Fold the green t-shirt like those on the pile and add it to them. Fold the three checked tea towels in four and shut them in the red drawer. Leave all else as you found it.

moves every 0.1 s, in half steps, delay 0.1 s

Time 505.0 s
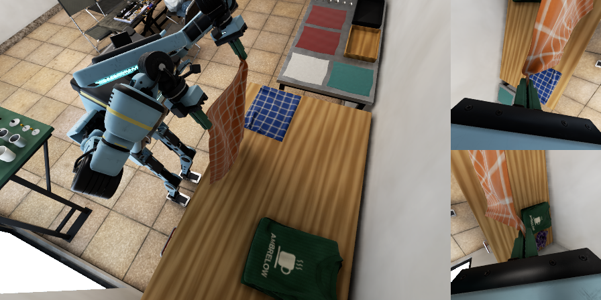C560 R481636348549585480579447469002e415627305 L510636422549585480421553531002e490627499

hold
L500500500
hold
hold
hold
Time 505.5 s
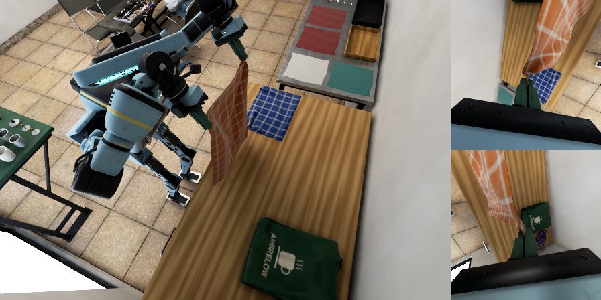C560 R481636348549585480579447469002e415627305 L510636422549585481421553531002e490627499

hold
hold
hold
hold
hold
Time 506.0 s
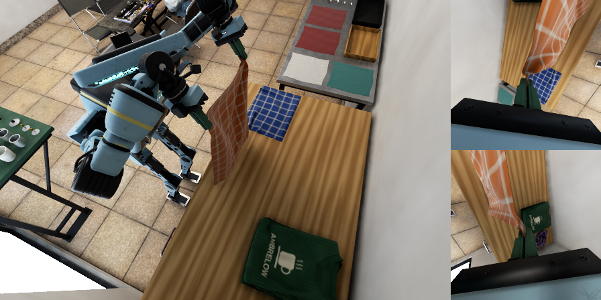C560 R481636348549585480579447469002e415627305 L510636422549585481421553531002e490627499

hold
hold
hold
hold
hold
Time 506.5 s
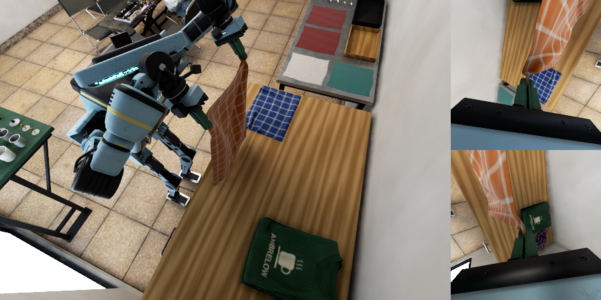C560 R481636348549585480579447469002e415627305 L510636422549585481421553531002e490627499

hold
hold
hold
hold
hold
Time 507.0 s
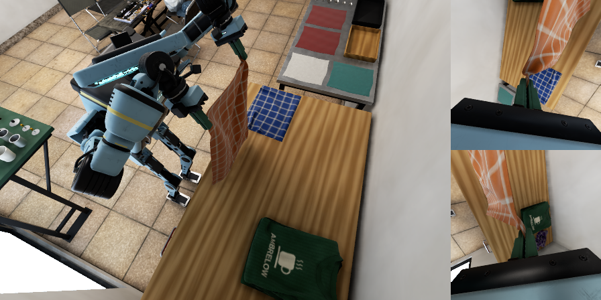C560 R481636348549585480579447469002e415627305 L510636422549585481421553531002e490627499

hold
hold
hold
hold
hold
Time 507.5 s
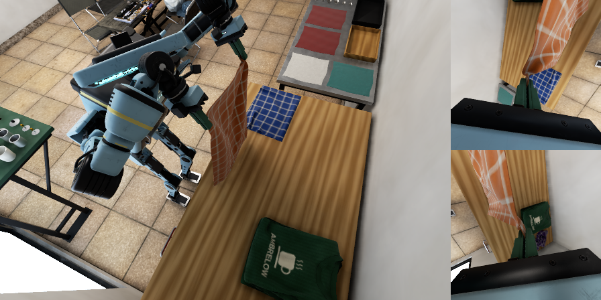C560 R481636348549585480579447469002e415627305 L510636422549585481421553531002e490627499

hold
R484500506502500504500 L484502506502500504500
R466502510504500508500 L466502513504500508500
R458502514504500508500 L458502517503500510500
R455502514503500510500 L456504517505500511500
R455504514503500512500e478484499 L456506517506500512500
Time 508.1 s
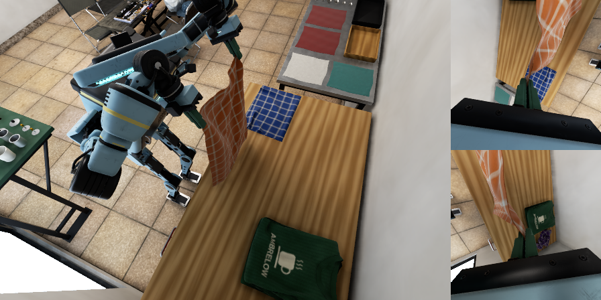C560 R475636350546587482581451468002e414627304 L505636424545587482419549532002e490626500

R454508516505500514500e471478499 L454506516505500514500
R450510518507500515500e480486498 L452510519507500515500
R449516520507500517500e488496496 L449516520507500517500
R449528520508500520500 L448528521508500520500
R449536520508500520500 L449538520508500520500
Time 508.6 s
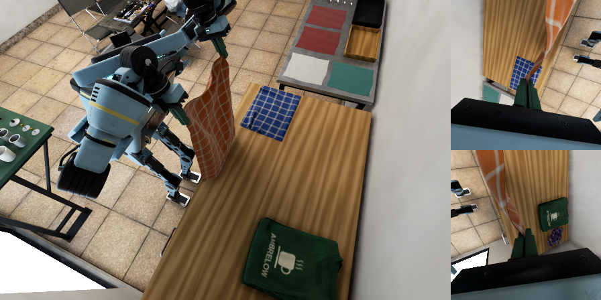C560 R462639355534593486587463466002e409624304 L491639429534593487413536534002e488625501

R454542519508500520500 L456544517508500520500
R462550515508500520500 L463548513508500520500e506514512
R470558511509500519500 L472556512509502519500e509520511
R476566510507500517500 L476566510507500517500e513528512
R480572508507500517500 L480572508506500516500e515534513
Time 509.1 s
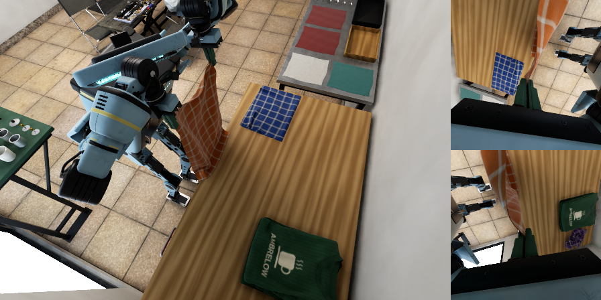C560 R450652359517598493591482464002e409628301 L480651434516598494408518536002e490629504

R483574507507500515500 L485574507506500516500e516536509
R488574503507500515500 L490574503507500515500e517538510
R497568500505500514500 L497570500503500512500
R514568495 L514568495503500507500
R530566489e510532490 L531564488
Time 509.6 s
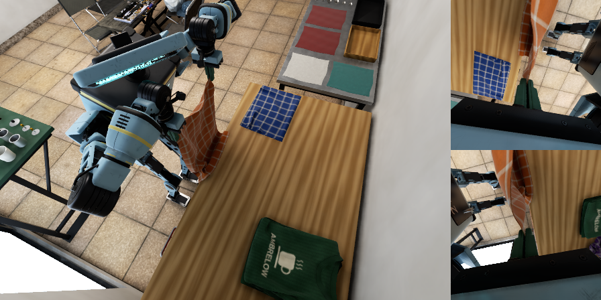C560 R447672361502600499593497463002e411638296 L476672435503600499407503537002e494639507

R547562482e511532491 L548562481
R559558476e515534493 L559558476
R565550475 L566550474
R566538474 L569538473
R566526474 L566526474
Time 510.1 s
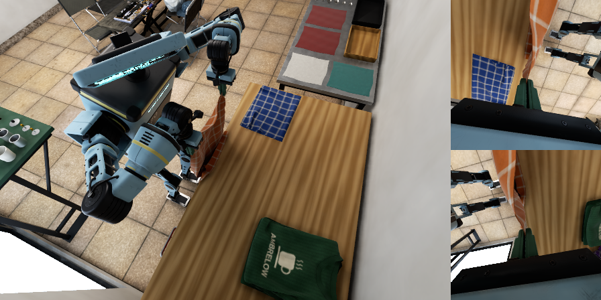C560 R460688356501600499593499463002e415647295 L489688430501600500407501537002e499650505

R565520475500498497500 L565518475498500496500e507508483
R568514475499500494500e520508510 L566514474
R570512474e521502512 L569512473498500496500
R572508473498500496500 L570510471498500496500
R570510471498500496500 L573510471498500496500
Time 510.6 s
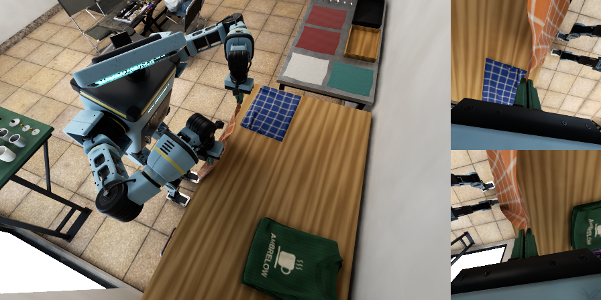C560 R479694348503600499593496463002e421651297 L508694423503600499407503537002e501653499

R572506473499500494500 L571504470498500496500
R569504473498500496500 L567502472498500496500
R566500474497500493500 L566500474497500493500
R564498477496500492500 L564500477496500492500
R562498478497500490500e522494524 L559498476496500492500e502494470
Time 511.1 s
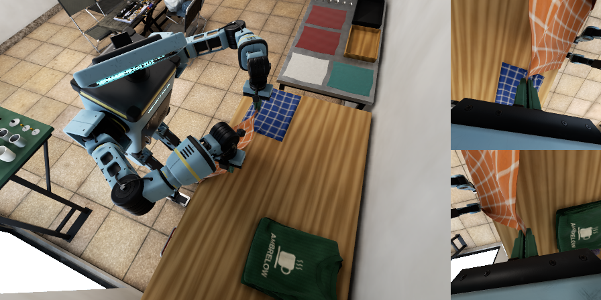C560 R498696340507600497593493463002e429654302 L527696415507600498407507537002e503655489

R560498479497500490500 L559496476497500490500e501494468
R556496477495500489500 L556496477495500489500e501498471
R554498480497500490500 L554500477497500490500e499502474
R553496481497500490500 L552498479497500490500e498498472
R550500482496500492500e521512522 L548500481496500492500
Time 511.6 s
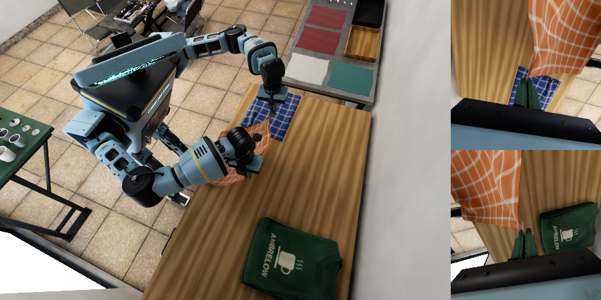C560 R514696334515599494592484463002e435653309 L543696409515599495408516537002e504655481

R546498481496500492500 L546498481496500492500
R542498483497500493500 L542498483497500493500
R538500485497500493500 L538500485497500493500
R534498487497500493500 L534498487497500493500
R519498494 L520500492
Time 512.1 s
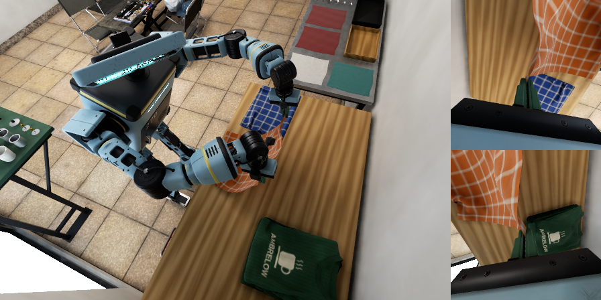C560 R526696329521597492591478464002e441655315 L556695404521598492409522536002e503655472

hold
R500500500
L499498502
hold
hold
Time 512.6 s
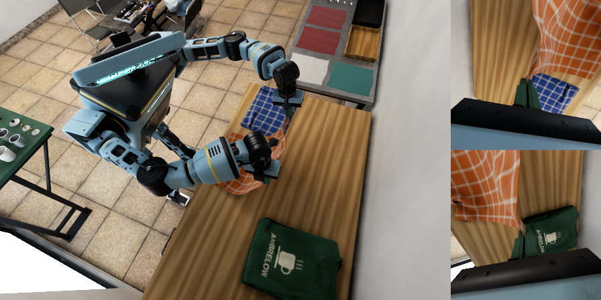C560 R529695328522597491590476464002e442655317 L558695403522597491410524536002e503655470

hold
hold
hold
hold
hold
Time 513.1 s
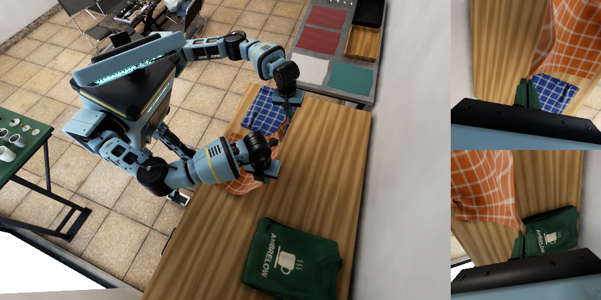C560 R529695328522597491590476464002e442655317 L558695403522597491410524536002e503655470

hold
hold
hold
hold
hold
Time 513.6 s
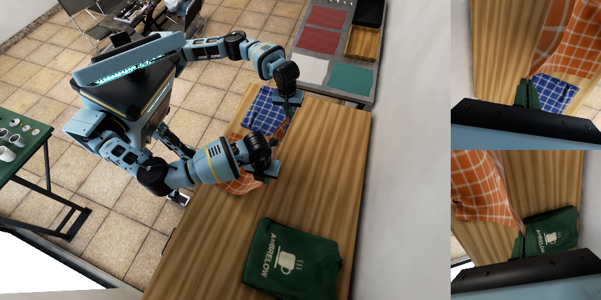C560 R529695328522597491590476464002e442655317 L558695403522597491410524536002e503655470

hold
hold
hold
hold
hold
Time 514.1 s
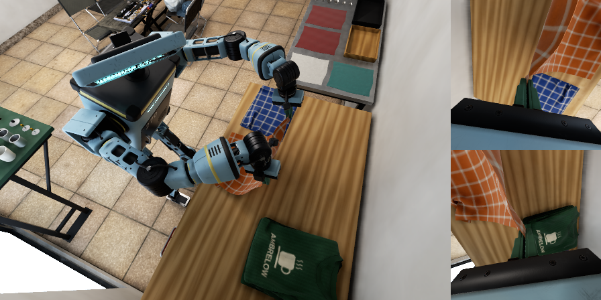C560 R529695328522597491590476464002e442655317 L558695403522597491410524536002e503655470

hold
hold
R490486503 L490488503498498499500
R480474508500500497500 L480474508500498497500
R472464512498500496500 L471462513498500496500
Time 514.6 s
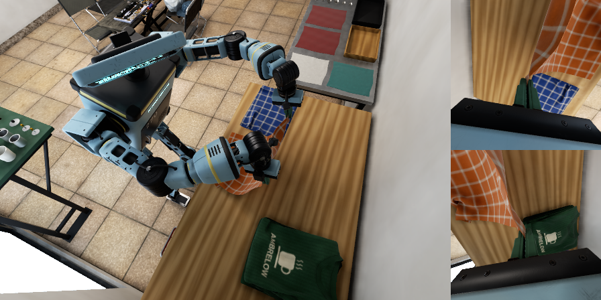C560 R528694329522597491590476464002e442655316 L557694403522597491410524535002e503655471

R466460513498500496500 L466460513498502496500
R466456513 L465456514500500497500
R465454514500500497500e474470481 L463454513500500497500
R462448515498500496500 L461448514498500496500
R457444516498500496500 L458444517498500496500
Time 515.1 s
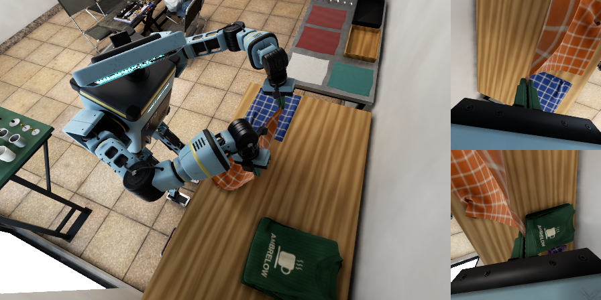C560 R519683332526596490589472465002e436649310 L548683407526596490411528535002e502650480

R456442517499500494500 L457442518498500496500e488464526
R458440517497500493500 L456440517497500493500
R458438517497500493500 L456438517497500490500
R458432517497500490500 L458434517497500490500
R458436517497500490500e472464495 L458436517496500492500
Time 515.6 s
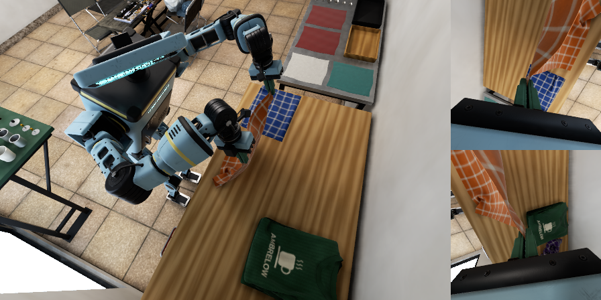C560 R507666337532594487587466465002e428641306 L536666411532594487413535534002e499641488

R459436515496500492500 L458436517496500492500
R459436515496500492500 L458436517497500490500
R458440517497500490500 L458440517497500490500
R458442517497500490500 L458442517497500490500e480468518
R458444517495500489500 L457446516497500490500e478466516
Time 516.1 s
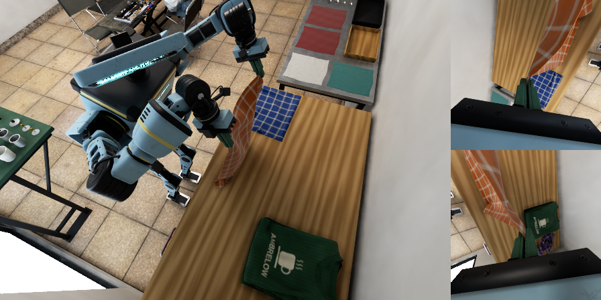C560 R496649342540590484584457467002e421633305 L525649416541590484416544533002e495633493

R458448517495500489500 L457450516497500490500
R459454515496500492500 L459454515496500492500
R463458513496500492500 L464458516496500492500
R466462513497500490500 L465462514497500490500
R469468512497500493500e479480502 L469468512497500493500
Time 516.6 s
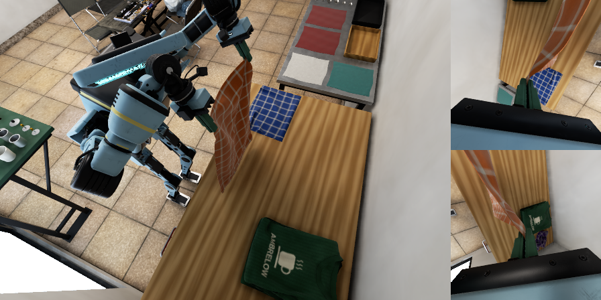C560 R484635346548585480579448469002e415626306 L514635420548586481420552531002e490626498

R473474510498500496500e480480503 L473474510499500494500
R485486507500500497500 L484486506
R496496502 L496496502498500499500
hold
hold
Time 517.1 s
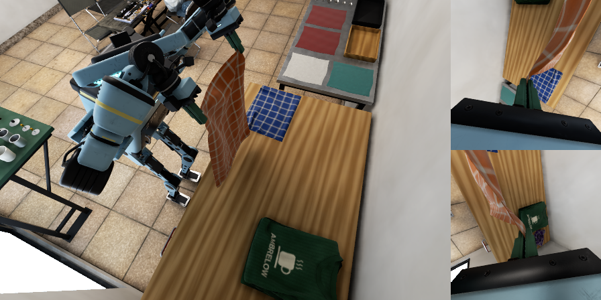C560 R479629348552583479577444469002e411623306 L508629423552583480423556530002e488623499

hold
hold
B497500500
B485500500
B470501500
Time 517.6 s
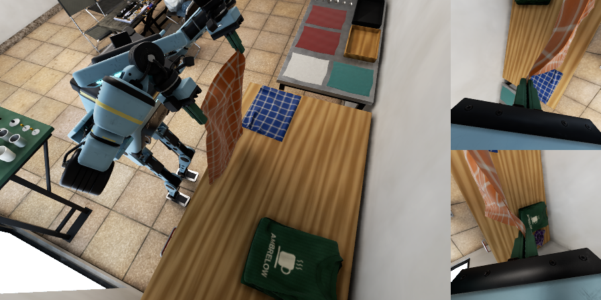C560 R479630348552583480577444469002e411623306 L508630423552583480423556530002e487623500

B457501500
B451501500
B453501500
R504502498 B463501500
R510504497500500500500 B479500500
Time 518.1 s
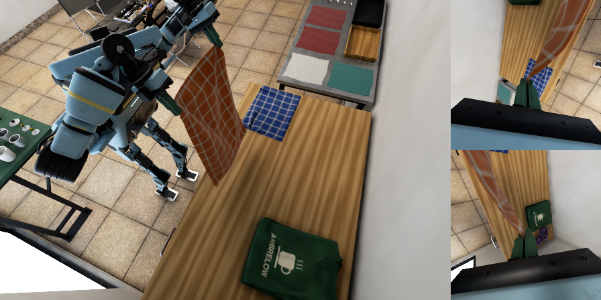C560 R457629357552583479577444469002e390623315 L486629432552583479423556530002e467623508

hold
hold
hold
hold
L493496503
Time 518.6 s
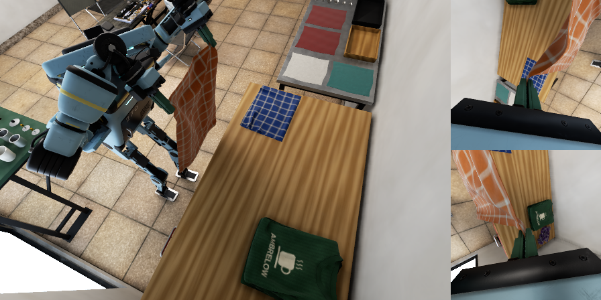C560 R454630358552583480577444469002e386623316 L483630433552583480422555530002e462623510

hold
hold
hold
R481506506502500504500 L481506506502500504500
R458514514505500511500 L458514514505500511500
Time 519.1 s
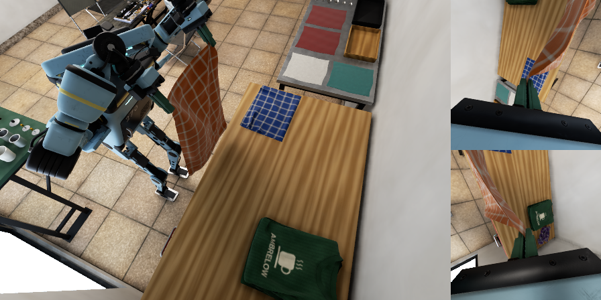C560 R453630359552583479577444469002e385623317 L483629433552583480423556530002e462623510

R449522515507500515500 L451522517507500515500
R455530514507500517500 L457532516507500517500
R465546511508500520500 L466546513508502520500
R474558508508500523500 L475558511509502521500
R480570508510500524500e505524486 L480570508510500524500e514524508
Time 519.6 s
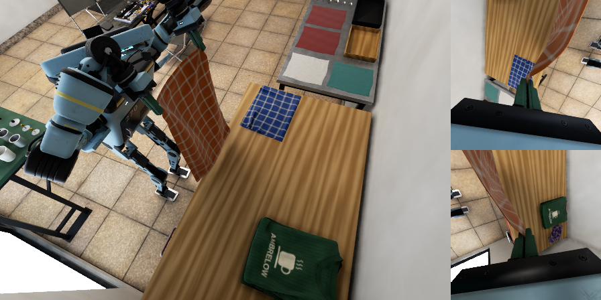C560 R442637363540590484584457467002e384625314 L471637437540590484416543533002e463625511

R484580506510500524500e507528483 L484578506510498524500e508520513
R489580505508500520500e510534483 L490580503508500520500e506518516
R495578504507500517500e512536484 L496576502506500516500e509524514
R497572500505500514500e509534484 L499572502505500514500e515532506
R500570500505500511500e508534486 L500570500505500514500e516532504
